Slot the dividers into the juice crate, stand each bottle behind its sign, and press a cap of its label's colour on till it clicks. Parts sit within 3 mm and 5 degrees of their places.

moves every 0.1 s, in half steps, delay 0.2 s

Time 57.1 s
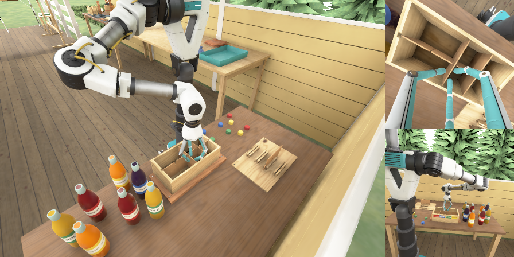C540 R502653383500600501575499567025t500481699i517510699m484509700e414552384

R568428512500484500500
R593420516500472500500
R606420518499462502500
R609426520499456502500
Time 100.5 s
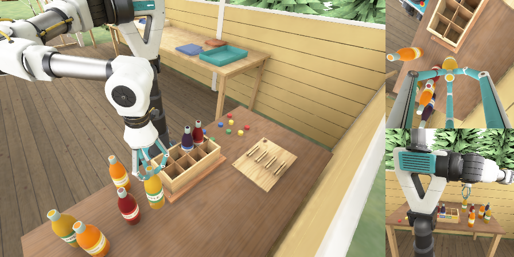C540 R469611338501600499567499426018t500485698i513508699m487507699e382531367

R533438621e510480497
R536460630e518488496
R538482634e531498495
R539496636e536500494
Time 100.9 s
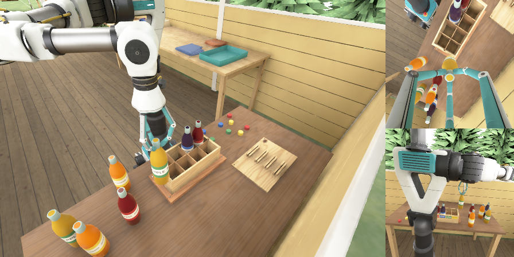C540 R474598355501600499567499426018t500485698i513508699m487507699e384527367

R541504634
R535510625
R529506606
R520512574
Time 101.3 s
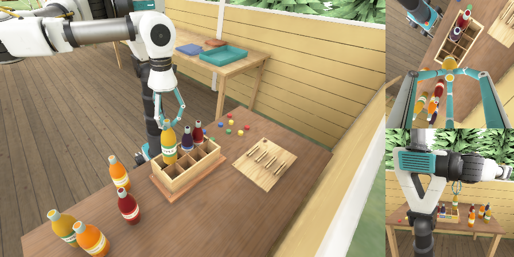C540 R481599377500600499567499426018t500485698i513508699m487507699e391528366

R511524543
R505528521
hold
R499506504
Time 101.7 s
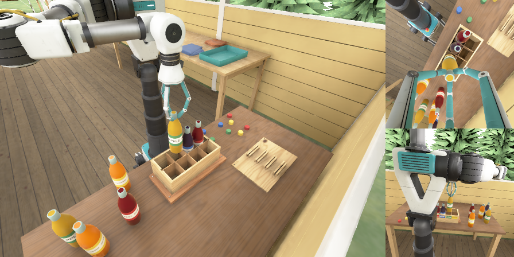C540 R484602388500600499567500426017t500485698i513508699m487507699e396531365

hold
hold
Ri478489490m522488490
hold
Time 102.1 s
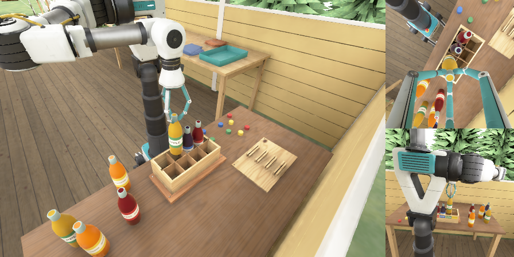C540 R484604389500600500567500426017t500485698i513508699m487507699e395531365

R502498501
R501504498
R501526498
R502548501
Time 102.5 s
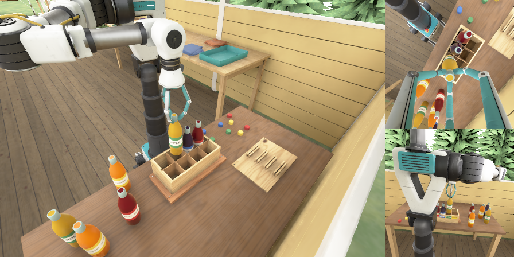C540 R484604388500600500567500426017t500485698i513508699m487507699e395532366

R500572503
R500584503
R500586503e500544507
R500576503e498534506
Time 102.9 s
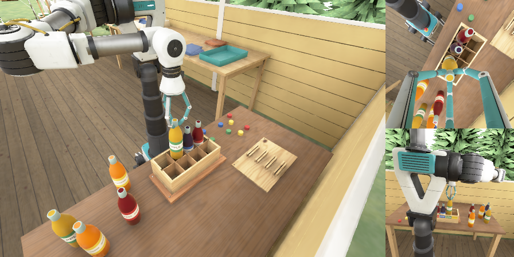C540 R484614388500600500567500426017t500485698i513508699m487507699e396538366

R500560503
R499544504
R502524504
R499510504t500514496i477490491
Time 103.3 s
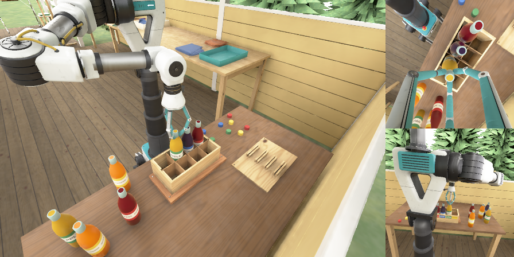C540 R484626388500600500567500426017t500485698i513508699m487507699e396542367

hold
hold
hold
R502498504t500510497i483492494m517491493
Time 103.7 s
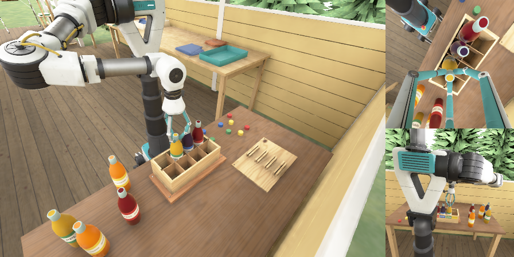C540 R484629388500600500567500426017t500485698i513508699m487507699e396544367

Rt500503499i494497498m506497498
Rt500499500i501500500m499500500
Rt500499500i501501500m499501500
R500498503t500498500i501501500m499501500
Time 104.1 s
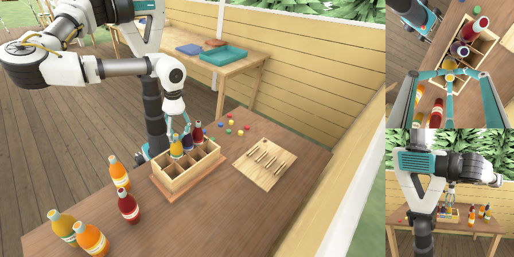C540 R484630388500600500567500426021t500483699i514509699m485508699e396544367

Rt500498500i502501500m499501500
Rt500494500i505503500m495503500
Rt500493500i505503500m494503500
Rt500495500i504502500
Rt500499501m498501500
